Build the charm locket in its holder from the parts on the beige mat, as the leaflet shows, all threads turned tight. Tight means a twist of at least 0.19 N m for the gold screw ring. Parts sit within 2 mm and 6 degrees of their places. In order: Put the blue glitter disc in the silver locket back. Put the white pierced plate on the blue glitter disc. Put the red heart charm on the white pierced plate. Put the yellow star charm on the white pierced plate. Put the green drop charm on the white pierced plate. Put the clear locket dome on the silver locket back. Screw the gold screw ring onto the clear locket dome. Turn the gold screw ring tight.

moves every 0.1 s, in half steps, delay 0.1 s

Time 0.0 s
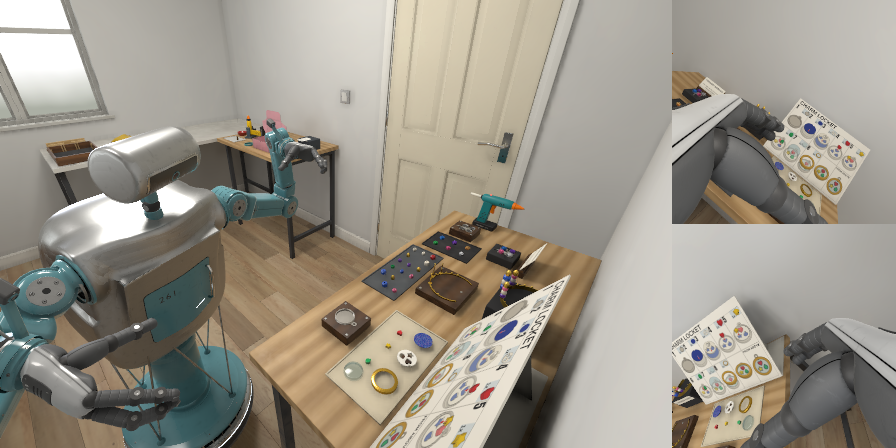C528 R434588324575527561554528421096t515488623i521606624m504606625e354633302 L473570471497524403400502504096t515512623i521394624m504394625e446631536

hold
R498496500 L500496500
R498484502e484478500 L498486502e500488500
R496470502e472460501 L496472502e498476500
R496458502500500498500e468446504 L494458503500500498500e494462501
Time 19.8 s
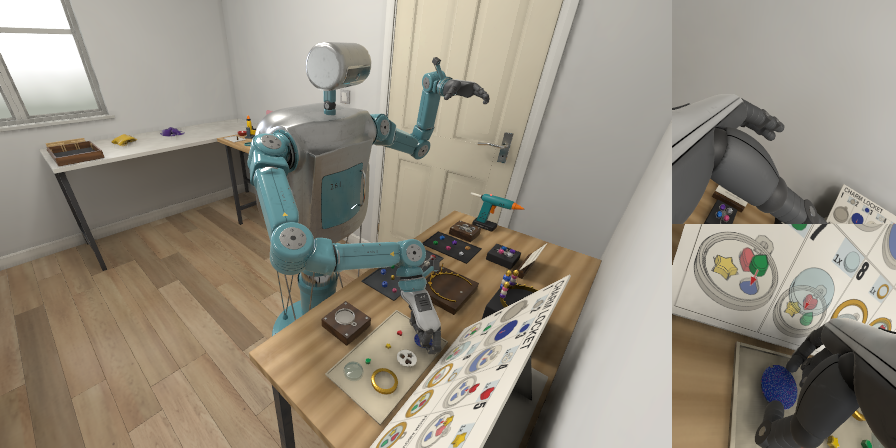C528 R550652383500600500522500402024t516520607i516573608m506545564e472591397 L603529520473524407404502528096t515512623i521394624m504394625e588588594

Re520440483
Re521442487
R487488506500500502500e505454489
R465474512500502504500e482466486
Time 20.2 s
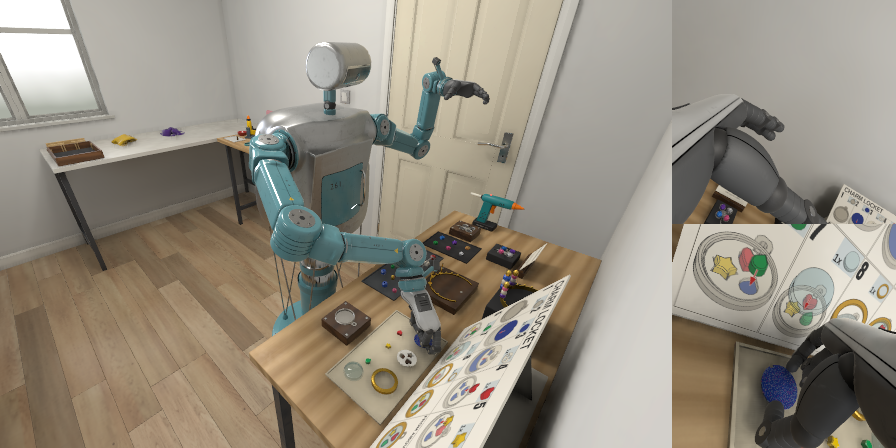C528 R550652383500600500522500402024t516520607i516573608m506545564e476578394 L603529520473524407404502528096t515512623i521394624m504394625e588589594

R436464522499512508500e468474484
R411466531496522517500e468480486
R396470537497528523500e474476489
R390476538497530527500e477482491
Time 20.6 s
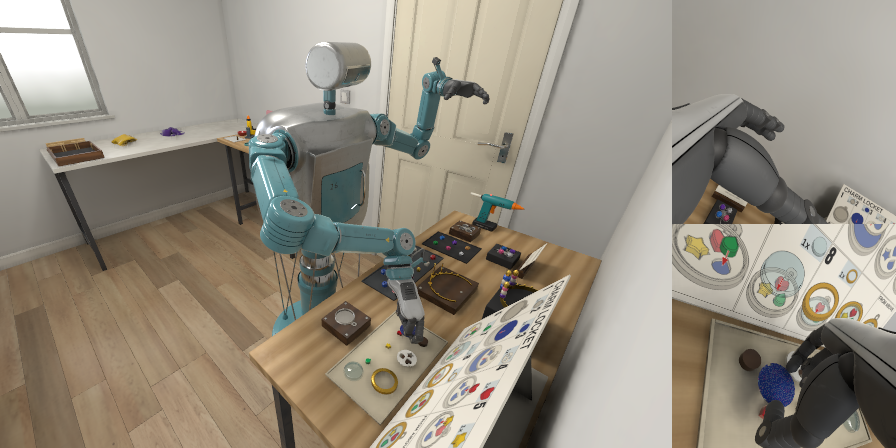C528 R538645387494600499514500401024t516520607i516573608m506545564e471572391 L603529520473524407404502528096t515512623i521394624m504394625e588589593

R390482538497530527500e477490493
R396488537499530526500e487486496
R411492531501528524500e498472496
R427496525503524522500e506466497
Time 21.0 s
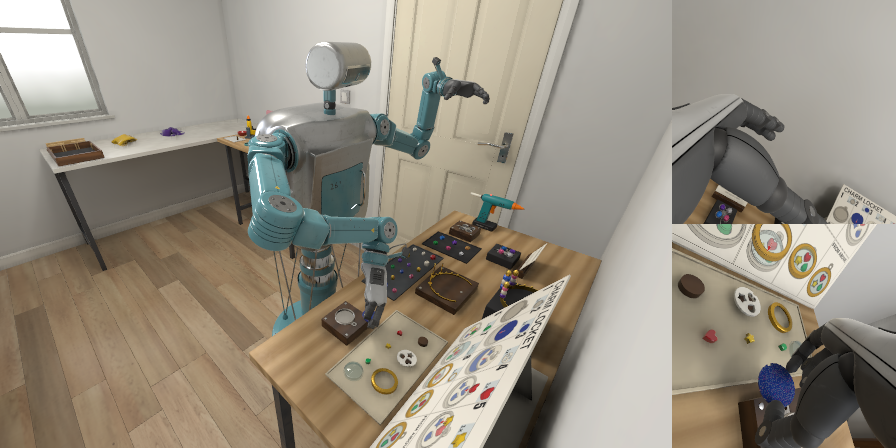C528 R515641395478597500494499400024t516520607i516573608m506545564e467569389 L603529520473524407404502528096t515512623i521394624m504394625e588589593

R446502519502518516500e508474499
R463508513501512512500e506486499
R481508506
hold
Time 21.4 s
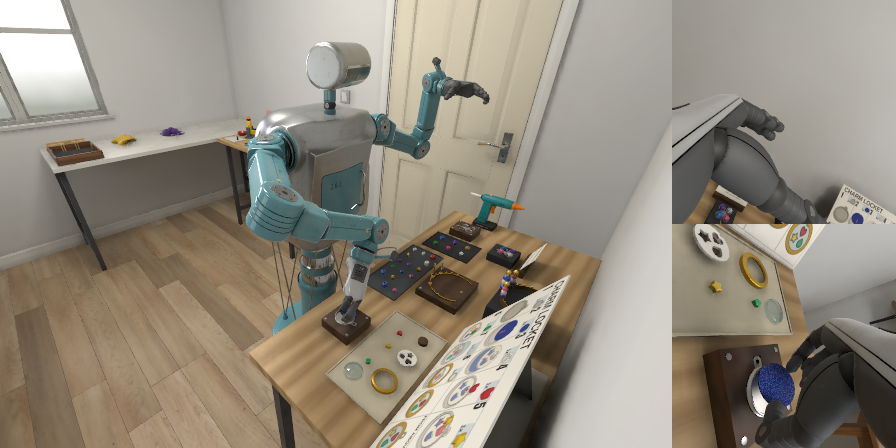C528 R502642399467594505481498402024t516520607i516573608m506545564e467564389 L603529520473524407404502528096t515512623i521394624m504394625e588589594

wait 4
R502500500
hold
hold
hold
R496506500t501504499i501496499
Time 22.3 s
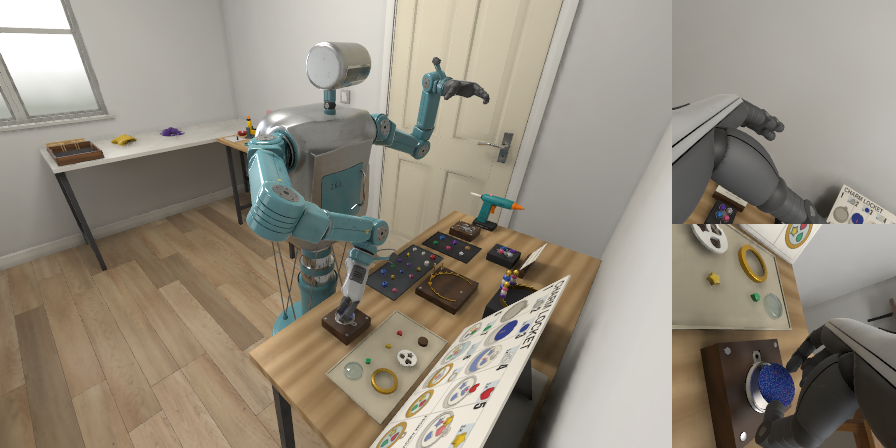C528 R501642400466594505480498402024t516520607i516573608m506545564e468564389 L603529520473524407404502528096t515512623i521394624m504394625e588589594

R494510499498500502500
R496512499
R500510498
R502508500
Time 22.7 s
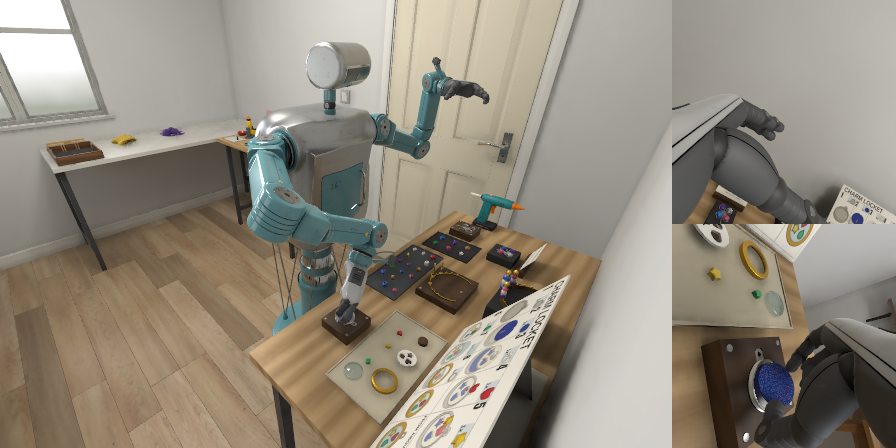C528 R501644399465594505480497402024t517520607i517573608m506545564e468565389 L603529520473524407404502528096t515512623i521394624m504394625e588589594

R502506500
R502504500
R500504500
R500502500
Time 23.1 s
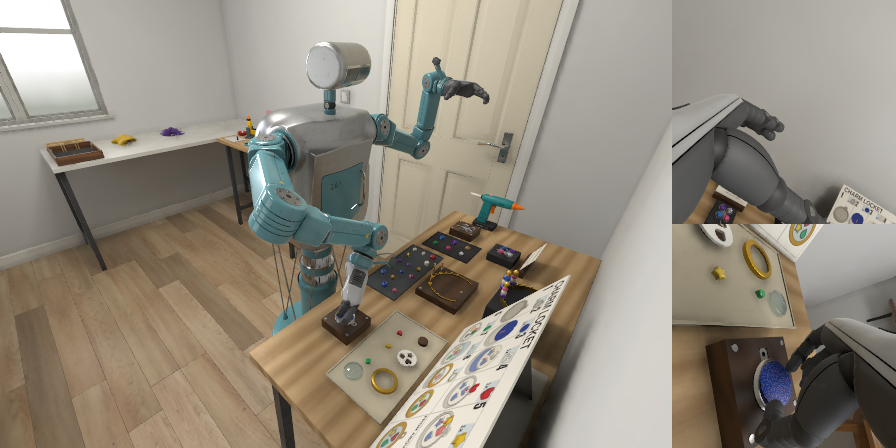C528 R501645399465594505480497402024t517520606i517573608m506545564e468566389 L603529520473524407404502528096t515512623i521394624m504394625e588589594

hold
hold
Rt500502499i500498499
Rt500501500i500499500
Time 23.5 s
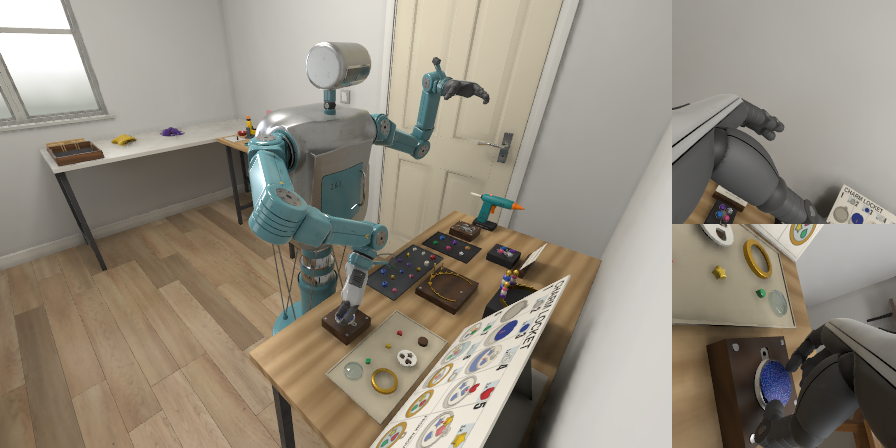C528 R501645399465594505480497402024t517520606i517573608m506545564e468566389 L603529520473524407404502528096t515512623i521394624m504394625e588589594

Rt500499500i500501500
Rt500498500i500502500
Rt499497500i500503500
Rt499495502i499506501m500499504
Rm500500506
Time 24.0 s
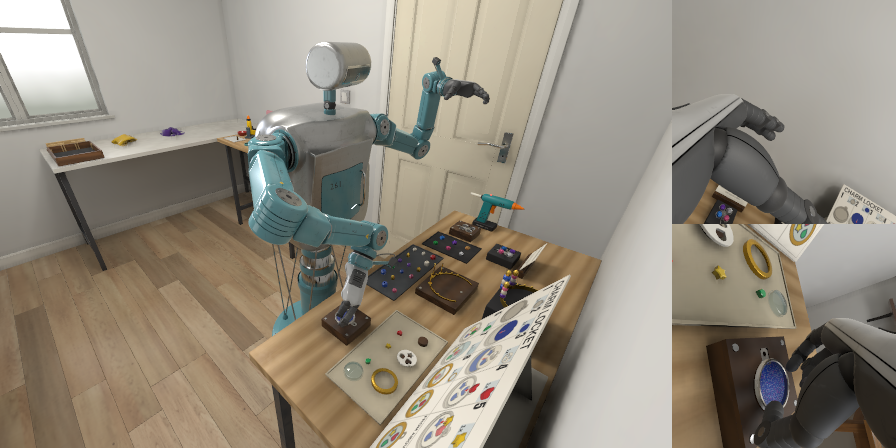C528 R501645399465594505480497402026t517518606i517575608m506545564e468566389 L603529520473524407404502528096t515512623i521394624m504394625e588589594

Rm500500506
Ri500501500m500500506
Rm500499504
R500498500m500499503
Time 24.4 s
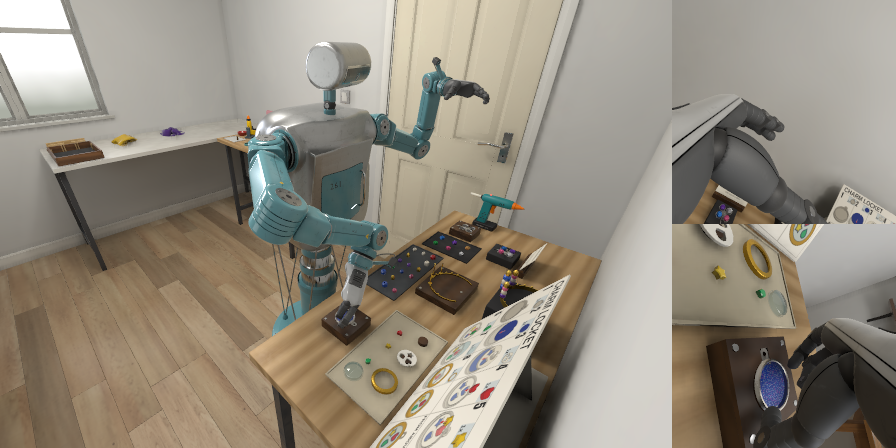C528 R501645399465594505480497402032t516515608i516579609m506544571e468566389 L603529520473524407404502528096t515512623i521394624m504394625e588589594

R500494500
R500488500
R500482500
R500478500
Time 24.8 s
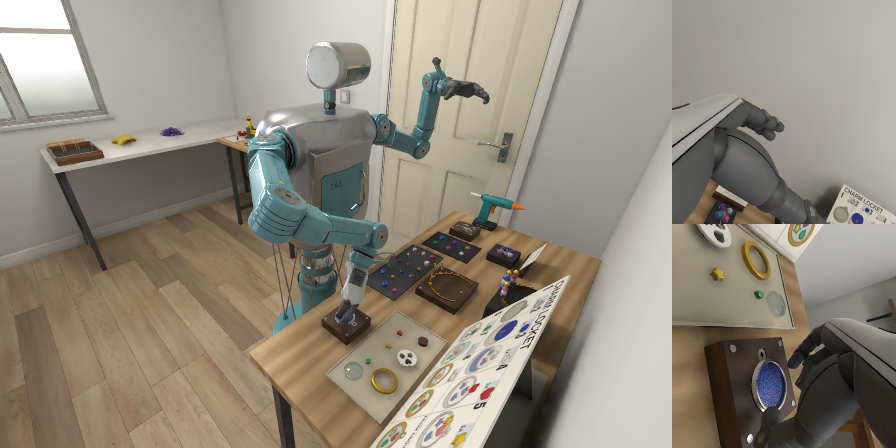C528 R501644399465594504480497402032t516515608i516579609m506543574e468565389 L603529520473524407404502528096t515512623i521394624m504394625e588589594

R500476500
R500480500
hold
hold
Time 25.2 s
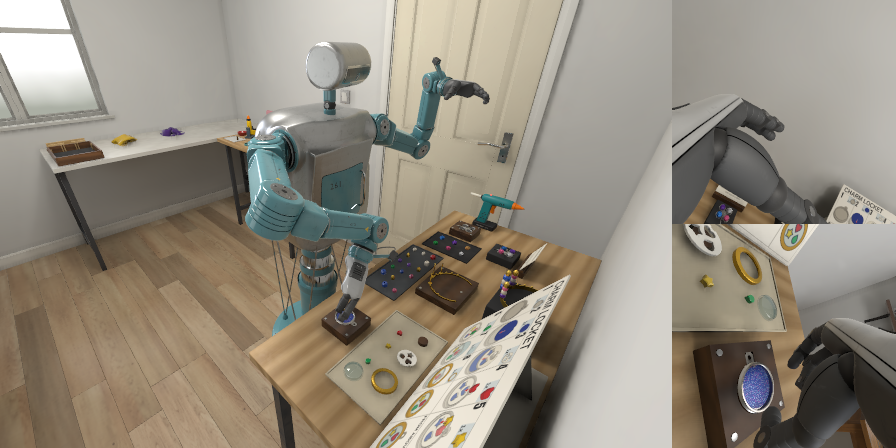C528 R501639399465594504480497402032t516515608i516579609m506543574e467563389 L603529520473524407404502528096t515512623i521394624m504394625e588589594

hold
Rt500500501i500501502
Rt501496507i499506509
Rt501487514i498516515
Rt500479514i499520513
Rt498479507i501515506
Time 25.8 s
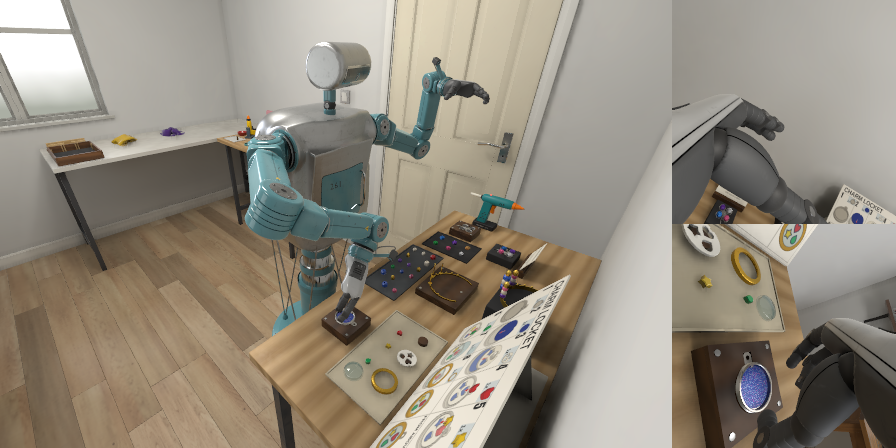C528 R501639399465594505480497402040t517510616i515587619m506543574e467563389 L603529520473524407404502528096t515512623i521394624m504394625e588589594

Rt501485501
Rt499493499i501504499
hold
hold
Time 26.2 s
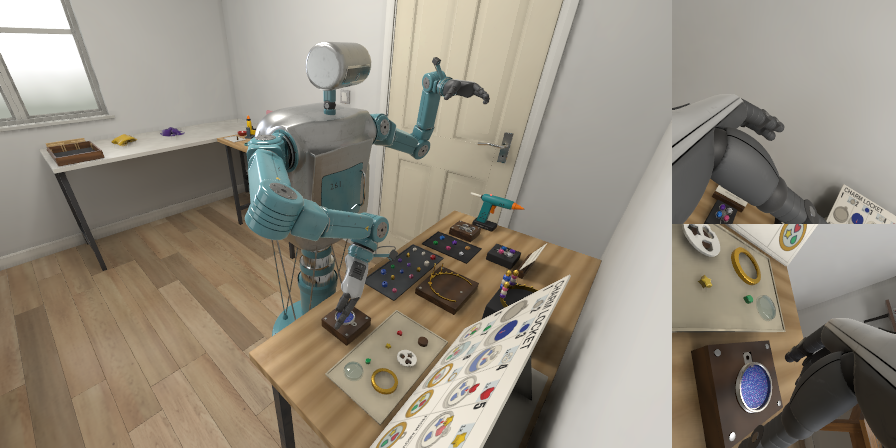C528 R501639399465594505480497402069t517488623i515600625m506543574e467563389 L603529520473524407404502528096t515512623i521394624m504394625e588589594

hold
hold
R509492493497506488500t500505502i500495502
R518484486493512475500t500511502i500489502
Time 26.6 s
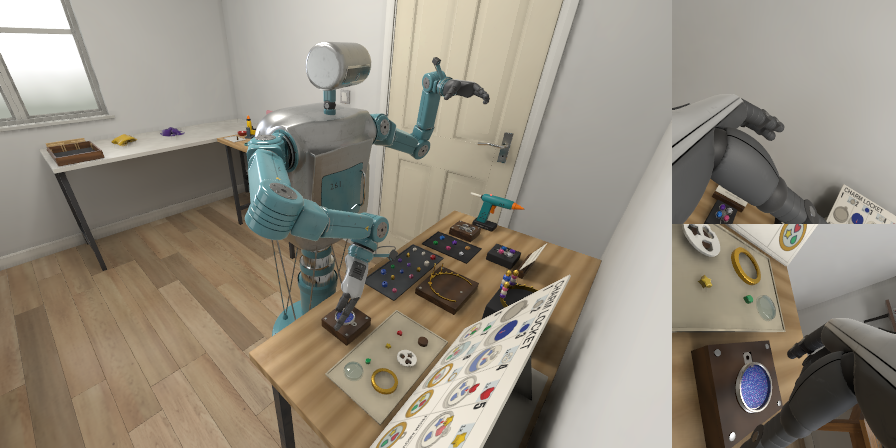C528 R501639399466594504480497402072t515488623i515606624m506543574e467563389 L603529520473524407404502528096t515512623i521394624m504394625e588589594

R529486474488520455500t500511501i500489501e465490494
R538496467483526440500t500512500i500488500e461498495
R546504464476530432500i500489500
R548512464472532433500i500495500
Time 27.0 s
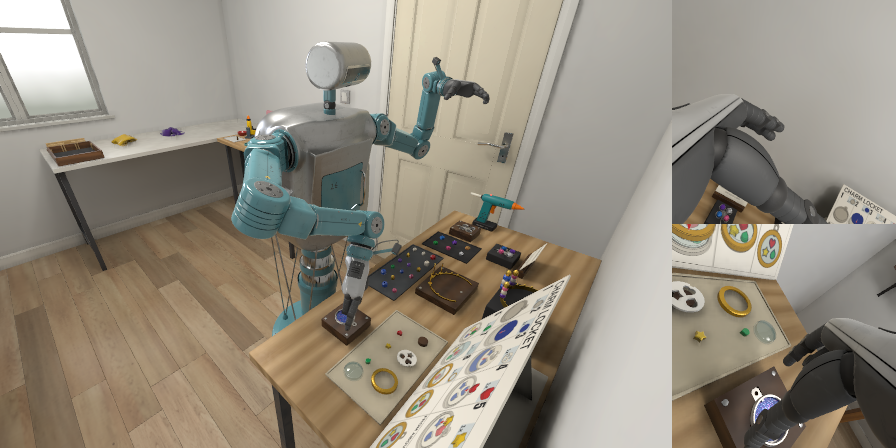C528 R509637393500600498464498407050t515502627i515591625m506543574e461562388 L603529520473524407404502528096t515512623i521394624m504394625e588589593

R544514466471528441500t500503498i500495500
R541514473472524449500t500498500i500499500e497558506
R541516475472522453500t500504500i500493500m500500499e484602518
R541520473468524454500i500498500m500500501e476638535
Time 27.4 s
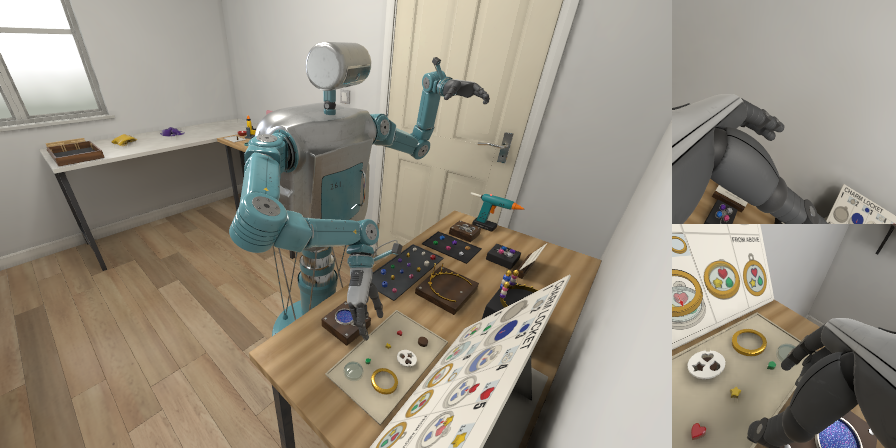C528 R520640386537590475446499416045t516504625i515585625m506543574e458570388 L603529520473524407404502528096t515512623i521394624m504394625e588589594

R541520469466526454500e480644553
R537520473467524458500t500499500m500500501e491628561
R531520476470520465500t500503500i500496500m500500499e500606563
R526518481477514477500t500502500i500501500m500501500e506574550
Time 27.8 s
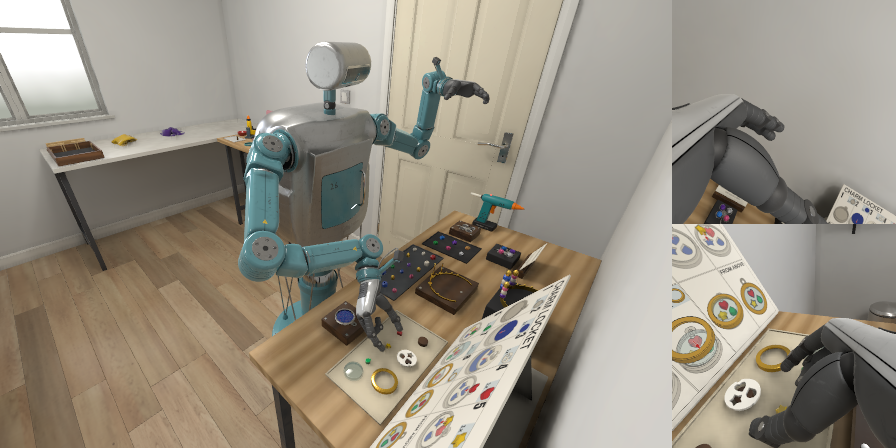C528 R529643379554567449432500427041t516507624i515583625m506543575e455597397 L603529520473524407404502528096t515512623i521394624m504394625e588588594

R520516483486508488500e510542533
R513508490493502495500e508518517
R506504497
Rm500499500
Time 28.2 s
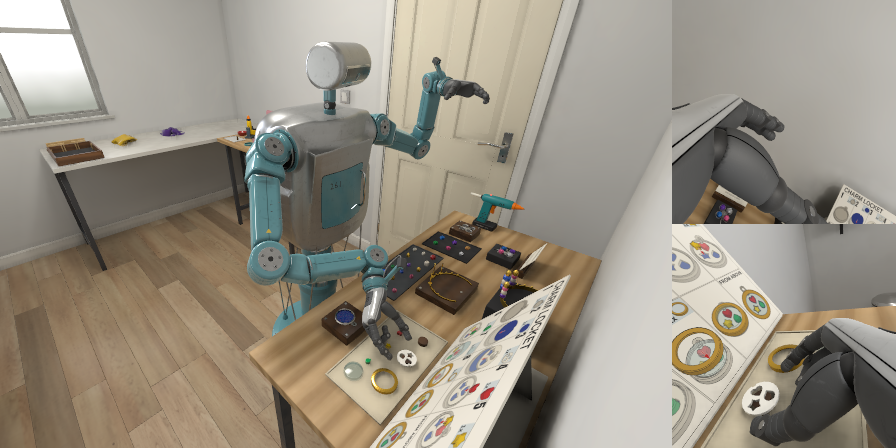C528 R533645376557557441428500430040t516509624i515584625m506544575e456607405 L603529520473524407404502528096t515512623i521394624m504394625e588588594

hold
hold
R505506491e501508506
R512512484e502516514
R516516482e506518515
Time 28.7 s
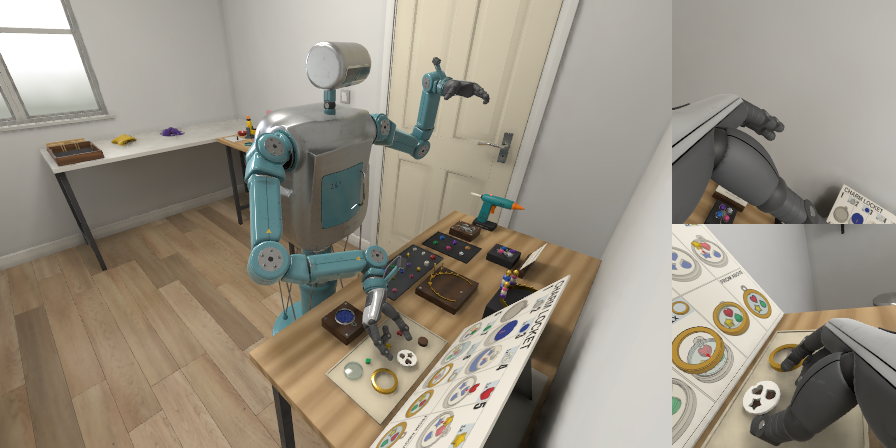C528 R533645376557557441428500430039t515510624i515584625m506543575e456608405 L603529520473524407404502528096t515512623i521394624m504394625e588589593

R516514484e508514513
R511512489e505512511
R507508491e501508510
hold
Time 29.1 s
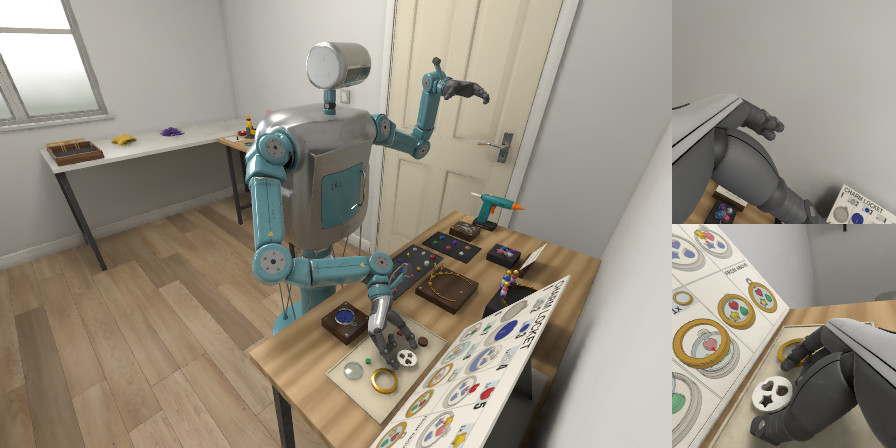C528 R536649372557558441428500430039t515510624i515584625m506543575e458611408 L603529520473524407404502528096t515512623i521394624m504394625e588589594

hold
hold
Rt500505500i500495500
Rt500511500i500489500
Rt500511500i500488500
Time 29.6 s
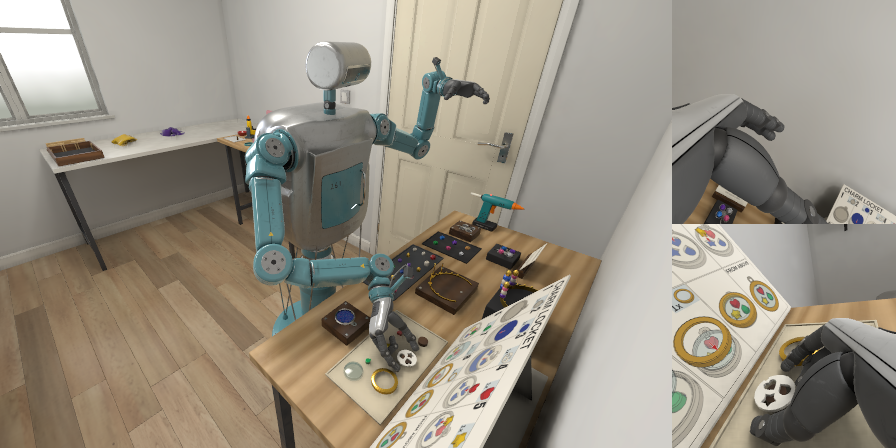C528 R536649372557557441428500430038t516510624i515583625m506543575e458612409 L603529520473524407404502528096t515512623i521394624m504394625e588589593

Rt500502500i500499500
Rt500503499i500497499m500500499
Rt500505499i500494499m500500497
Rt500506499
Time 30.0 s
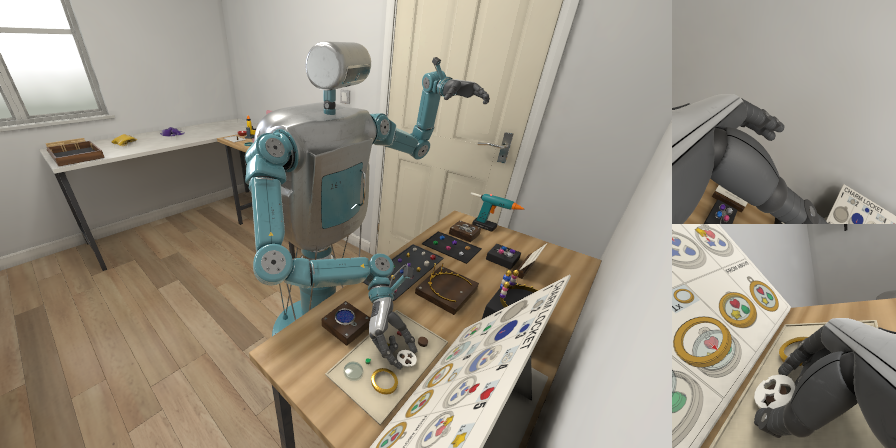C528 R536649372557557441428500430027t515517624i515576625m506543574e458612409 L603529520473524407404502528096t515512623i521394624m504394625e588589593

Ri501493499m500500497
Rt500506499m500500497
Rm500500497
Rm500500497
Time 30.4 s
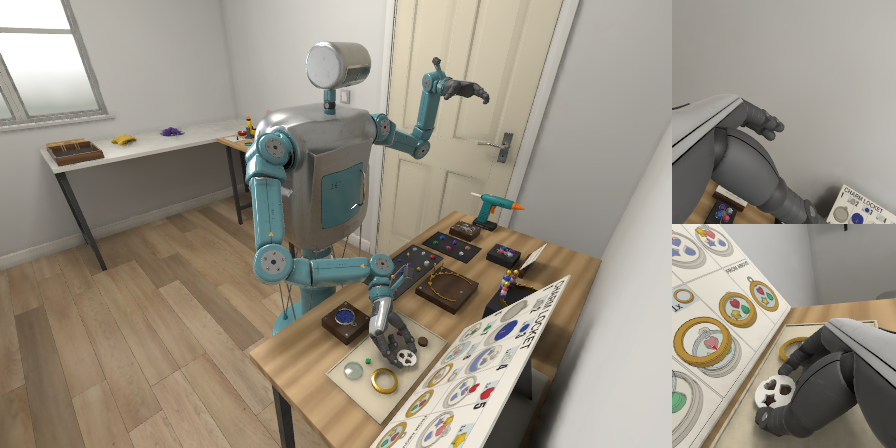C528 R536649372557557441428500430025t515518624i515573625m506543571e458612409 L603529520473524407404502528096t515512623i521394624m504394625e588589593

R498498502500498500500
R487486510500496502500m500500497e482504502
R472472520502492504500e460508505
R450464534509480507500e422506506
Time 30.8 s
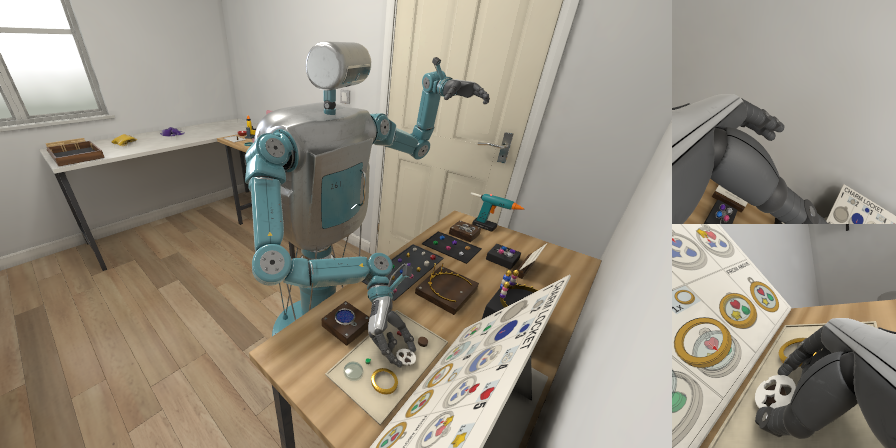C528 R536648373558558442429500429025t515518624i516573625m506543567e456612409 L603529520473524407404502528096t515512623i521394624m504394625e588589593

R429462547514466512500m500501498e390494503
R416464557514456518500
R415470561515450522500
R420478558513450525500
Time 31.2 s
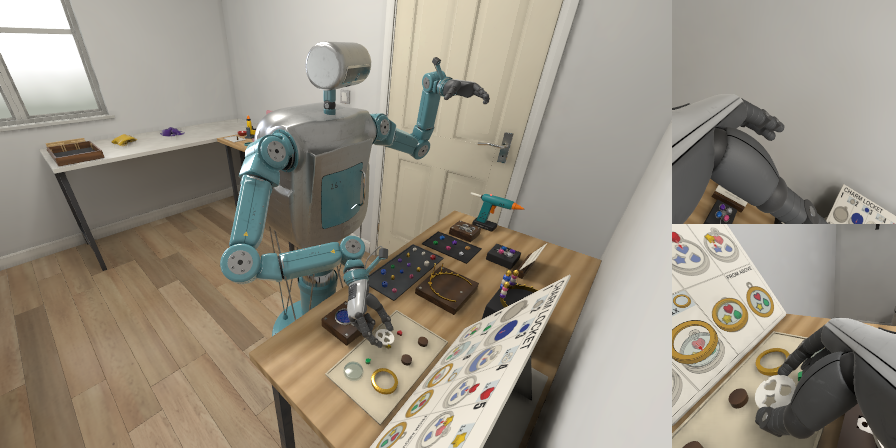C528 R522641382563567460446501416025t515518624i516573625m506544565e436610409 L603529520473524407404502528096t515512623i521394624m504394625e588589593

R426484555511454525500
R437492548509460521500
R450498538508466517500
R467504526506476513500
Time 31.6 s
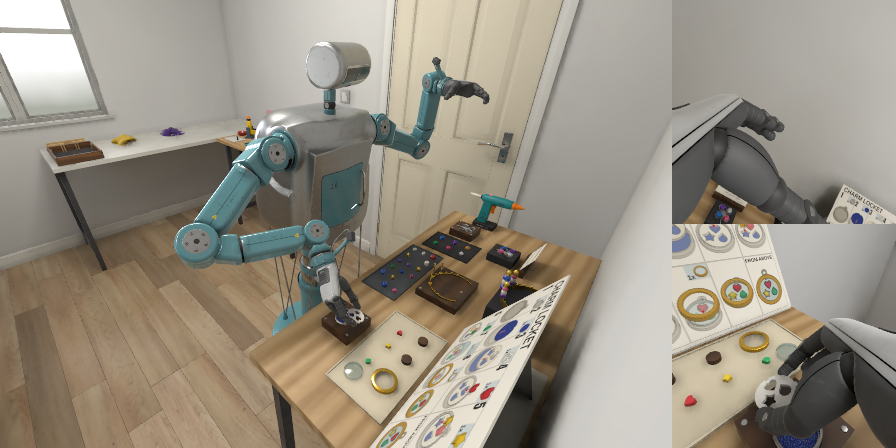C528 R507637395559579486476501403025t515518624i516573625m506544564e416593405 L603529520473524407404502528096t515512623i521394624m504394625e588589593

R480508517503484510500
R491508509
R496504502
R500500500500500500500
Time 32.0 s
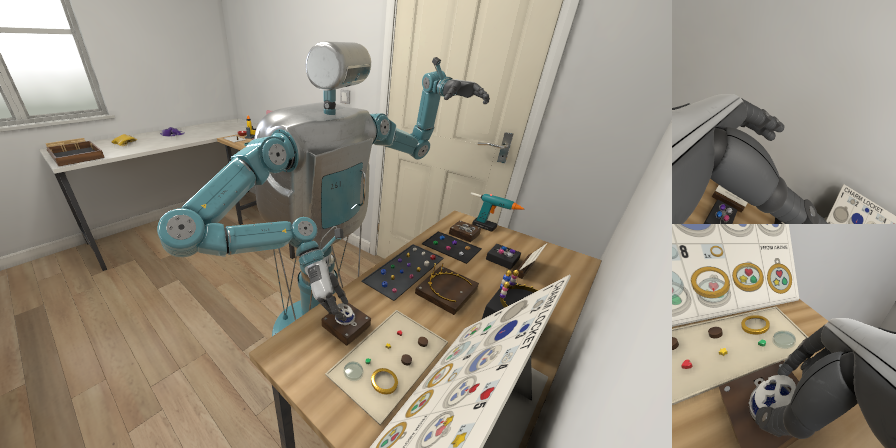C528 R502639399554584495489502401025t515518624i516573625m506544564e411586404 L603529520473524407404502528096t515512623i521394624m504394625e588589593

hold
R500500500
R500502500
R502506498502500500500
R504508498
R504510498
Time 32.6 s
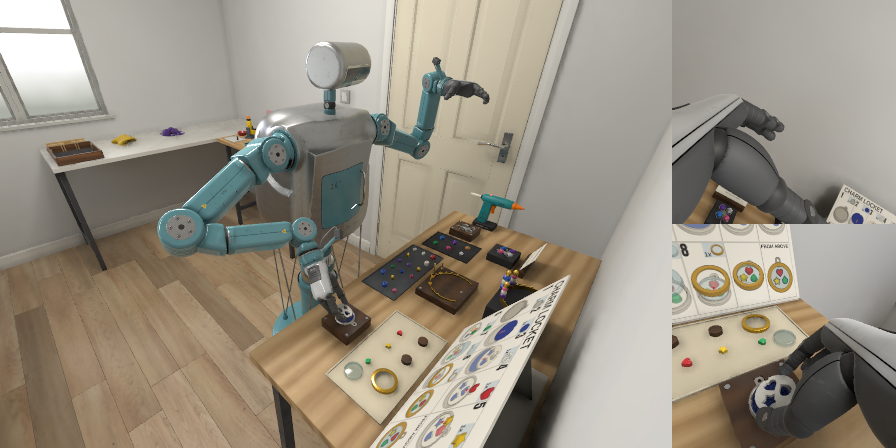C528 R502639399554584496489502401025t515518624i516573625m506544564e410586404 L603529520473524407404502528096t515512623i521394624m504394625e588589593

R504510500t501507500
R502508500
R502506500
hold
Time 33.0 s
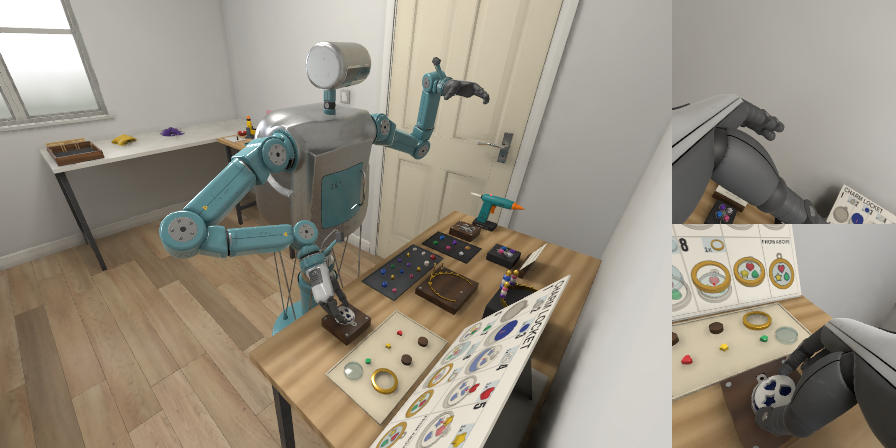C528 R502641399555584496489503401025t515519624i516573625m506544564e411587405 L603529520473524407404502528096t515512623i521394624m504394625e588589594

hold
Rt501504499i500496500m500500501
Rt501503499i500497500m500500502
hold
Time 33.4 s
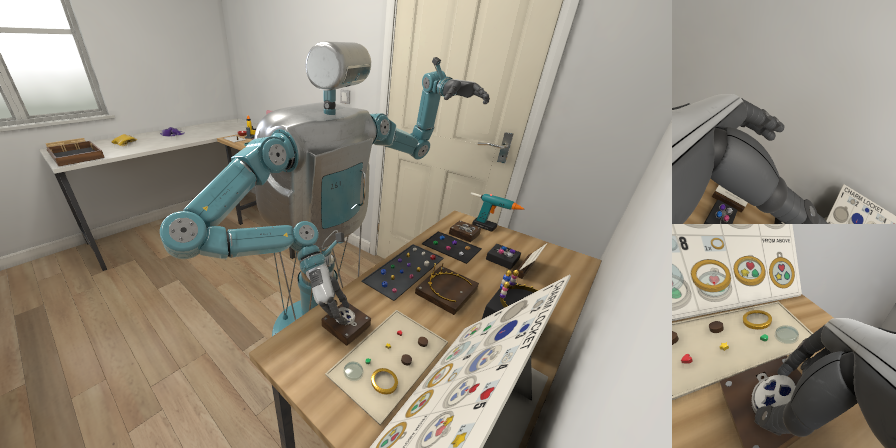C528 R503642399555584496489503401025t516519625i516573625m506544564e411588405 L603529520473524407404502528096t515512623i521394624m504394625e588589593

Rm500500502
hold
Rt500500501i500502501m500500502
Rt500493502i500509502m500499503
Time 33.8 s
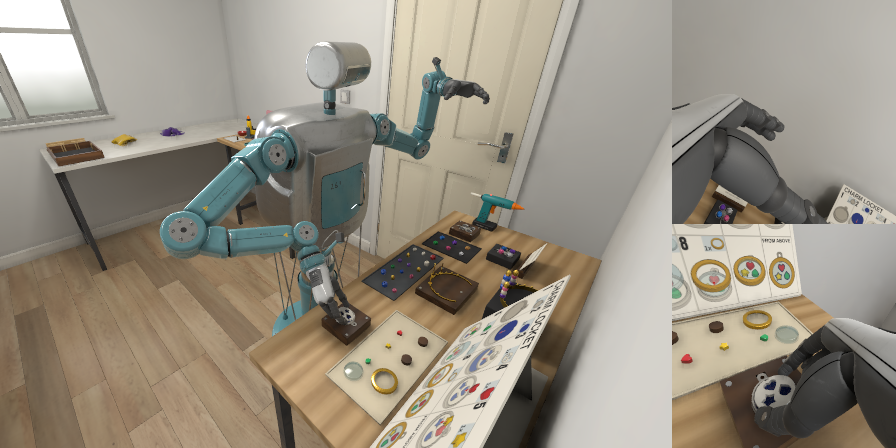C528 R503642399555584496489503401026t516518624i515574625m506544567e411588405 L603529520473524407404502528096t515512623i521394624m504394625e588589593

Rt499481501i499523500m500499505
Rt499473498i500525498m500500505
Rm500500504
Rt500486498i501511498
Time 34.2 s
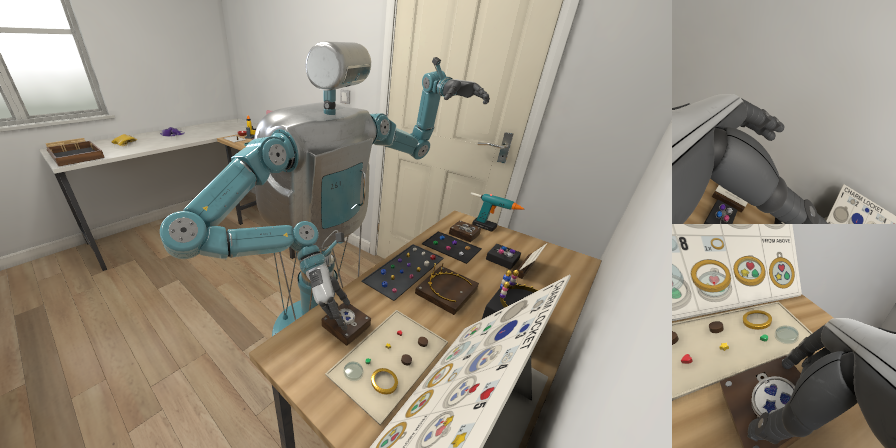C528 R503642399555584496489503401045t516507626i515590627m506543571e411588405 L603529520473524407404502528096t515512623i521394624m504394625e588589593

hold
Rm500500501
hold
Ri500501500
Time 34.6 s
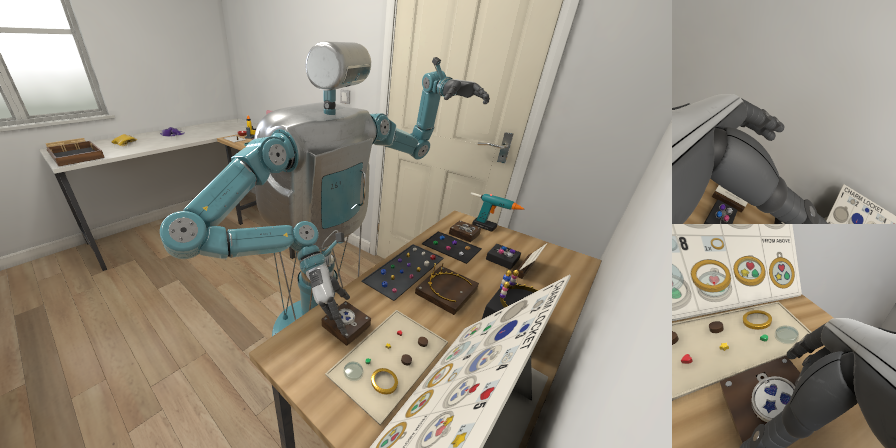C528 R503642399555584496489503401071t515488623i516605624m506543574e411588405 L603529520473524407404502528096t515512623i521394624m504394625e588589593

Rt500499500
hold
R506498499500500502500t500508501i500497501
R521490493499494510500t500512502i500492502e525510489
R545484486501486522500t500513501i500488501e552522480
R576492479500478536500t500511500i500489500e592544475
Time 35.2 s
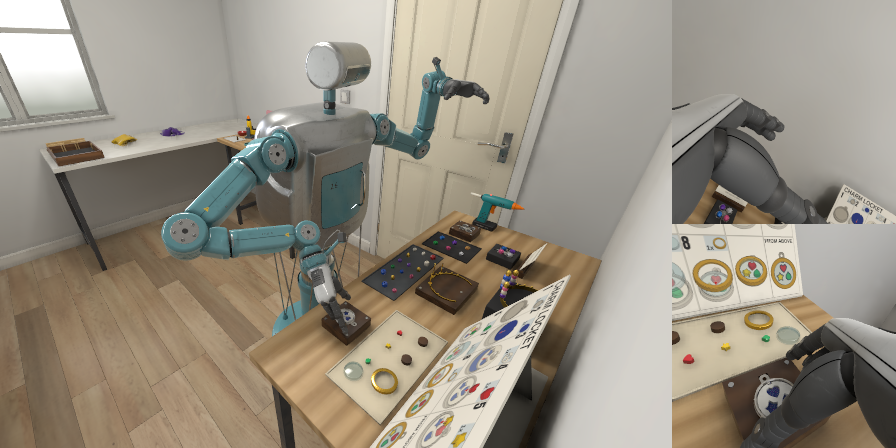C528 R504641398552585497490502401064t515493624i516601625m506543574e413589404 L603529520473524407404502528096t515512623i521394624m504394625e588589593

R600504476500472546500t500506500e628554474
R606512475496468549500i500492490
R598518478494470547500t500500497i500489483
R582522482493474539500t500504493i500489483
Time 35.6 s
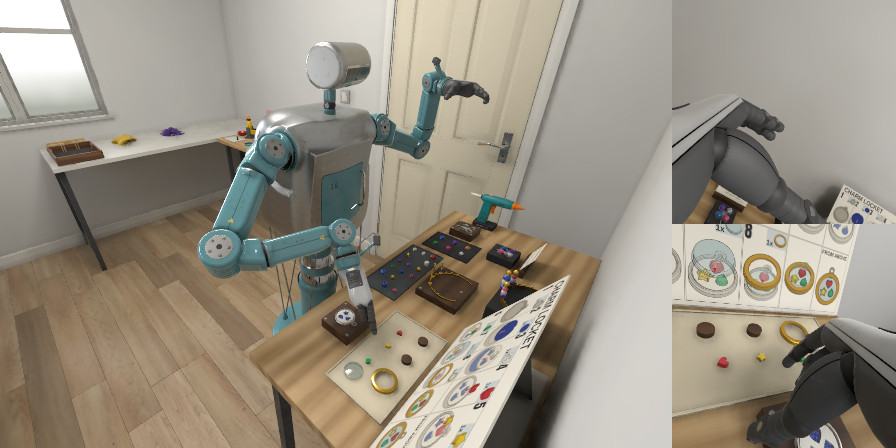C528 R521642394525597503508501400047t516504625i516588624m506543574e436598399 L603529520473524407404502528096t515512623i521394624m504394625e588588594

R565522486494480531500t500510486i501491490
R543522489494486519500t500511484i501490497
R525518493495492511500t500510488i501489500
R510512497t501510494i501493500
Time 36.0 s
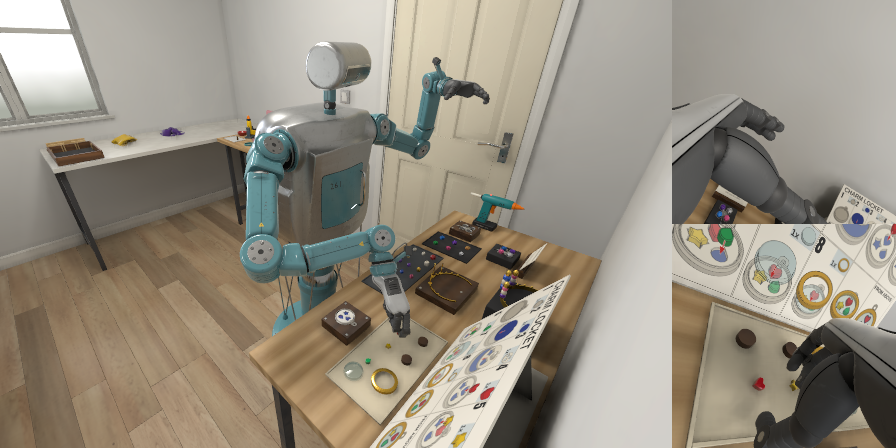C528 R535646391501600501522500403030t516513613i516574608m506543574e456600399 L603529520473524407404502528096t515512623i521394624m504394625e588588594

Rt501509498i501495500
Rt501511499i500497500
Ri500497500
Rt500497499i500497499m500500499
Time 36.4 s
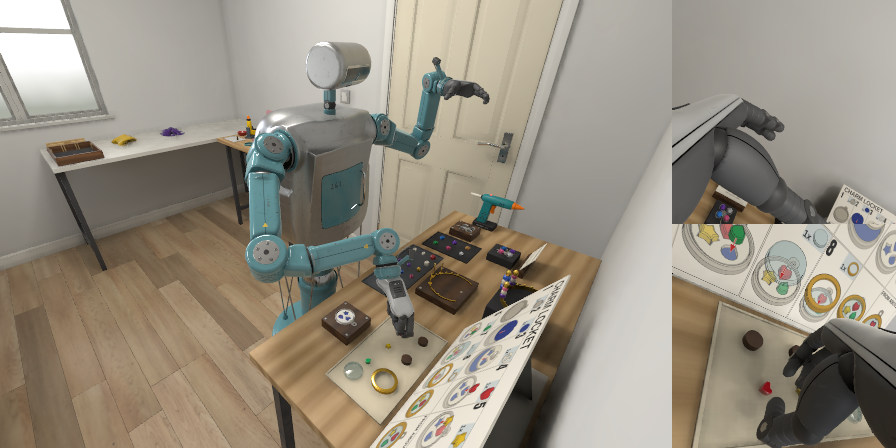C528 R536648390500600500524500403015t517525607i518565608m506543574e458601400 L603529520473524407404502528096t515512623i521394624m504394625e588589593

Rt500495500i500499500m499500500
Rt500501500
Rt501503500
Rt501504500
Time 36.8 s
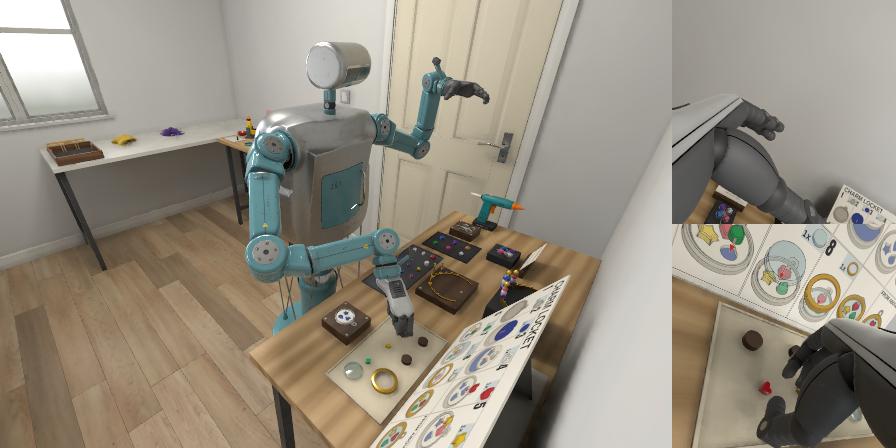C528 R536648390500600500524500403014t517524607i518564608m506543574e458601400 L603529520473524407404502528096t515512623i521394624m504394625e588589593

Rt500500499i500499499m501500500
R504506500t499500500i500500499
R510514501502498500500t500501500i500499500
R510518501t500503499i500497499m500500498
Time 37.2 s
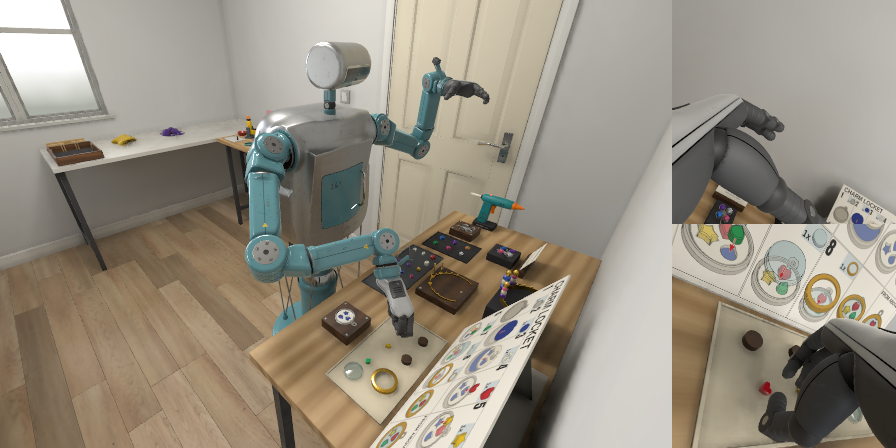C528 R536648390500600500524500403011t517528606i518563607m506543574e458601400 L603529520473524407404502528096t515512623i521394624m504394625e588589593

R506518499t501503499m500500497
R502514500t500501500i500501500m500500501
R500510502
hold
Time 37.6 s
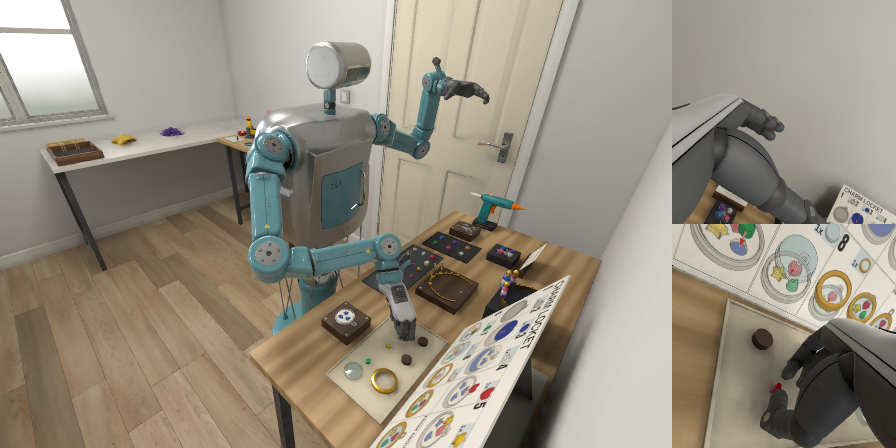C528 R537651390500600501525501403007t518530605i518561607m507543572e459602401 L603529520473524407404502528096t515512623i521394624m504394625e588589593

R500504500i500501501
hold
hold
hold
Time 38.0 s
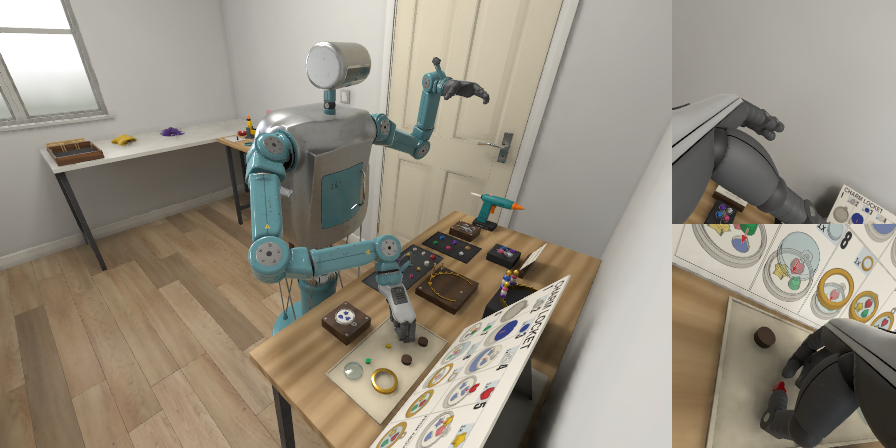C528 R537652390500600501525500403009t517530606i518564608m507543575e459602401 L603529520473524407404502528096t515512623i521394624m504394625e588589593

Rt500504500i500496500
Rt500505500i500495500
Ri500495500
Ri501495500
Ri501495500
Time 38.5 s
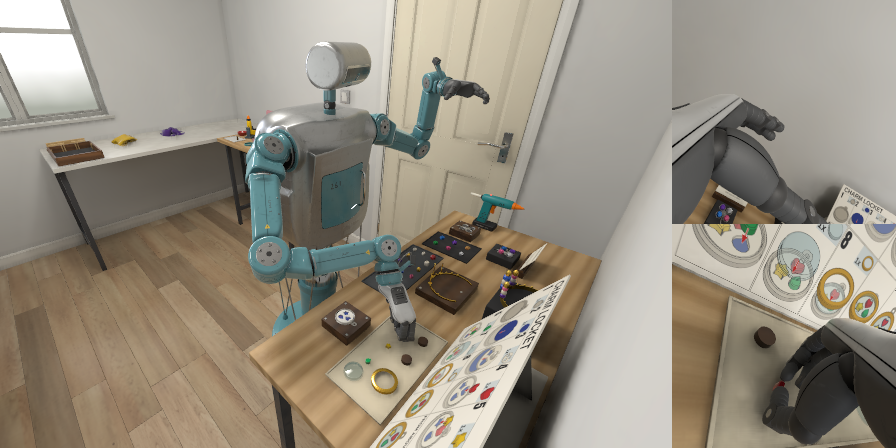C528 R537652390500600501525501403002t517534606i518559608m507543575e459602401 L603529520473524407404502528096t515512623i521394624m504394625e588589593

Ri500497500
Rt500499499i500498498m500500499
Rt501502498i501498497m500500497
Ri501498498
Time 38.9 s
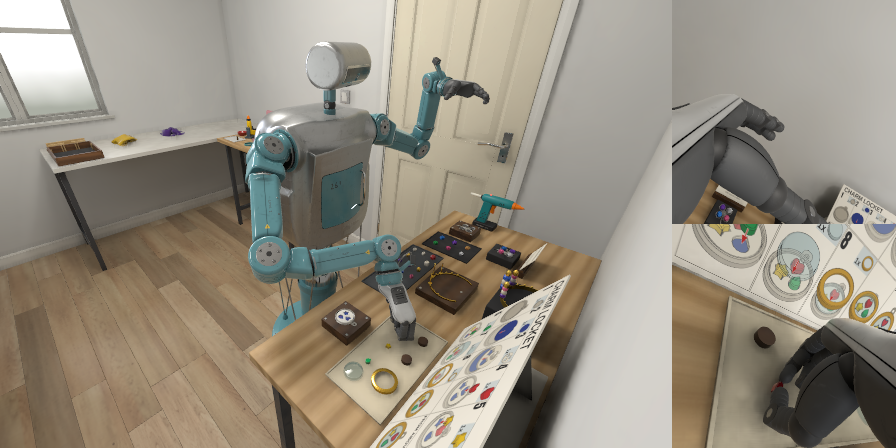C528 R537652390500600501525501403002t517533606i518557608m507543574e459602401 L603529520473524407404502528096t515512623i521394624m504394625e588589593

Rt501504498i501496499m500500497
Ri500496499m500500497
Rm500500497
Rm500500497
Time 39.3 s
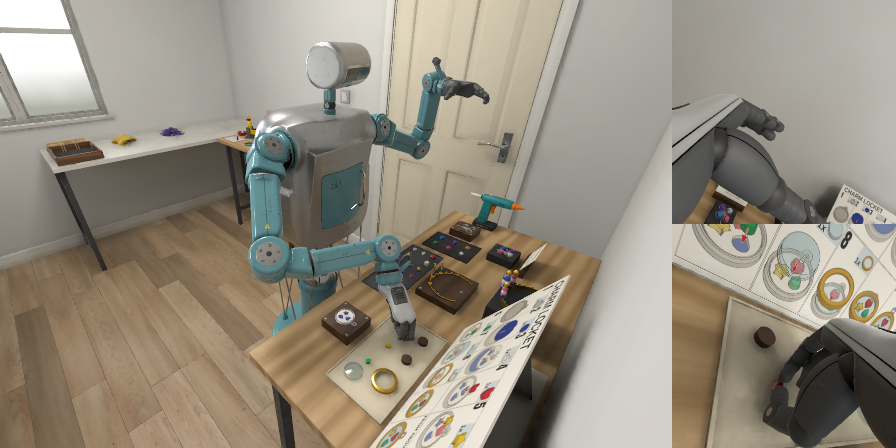C528 R537652390500600501525501403001t518534606i519557608m507543570e459602401 L603529520473524407404502528096t515512623i521394624m504394625e588589593

R500498500
R490488503500496500500m500500497
R478472505500488500500e472480483
R461466507500468500500e441466475
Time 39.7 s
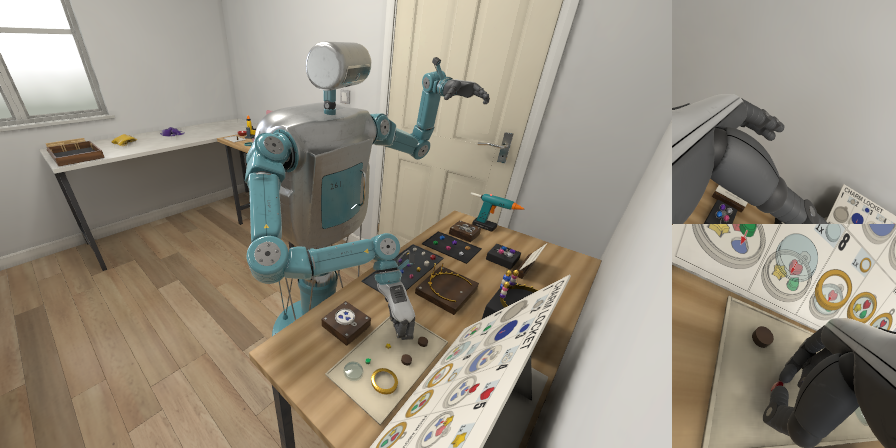C528 R536651391500600501527501404001t518534606i518557608m507543567e458602401 L603529520473524407404502528096t515512623i521394624m504394625e588589593

R449466510500446500500t500503499m500501498e408454473
R441472513500430500500e384444478
R437478514500422500500
R437484514500418500500
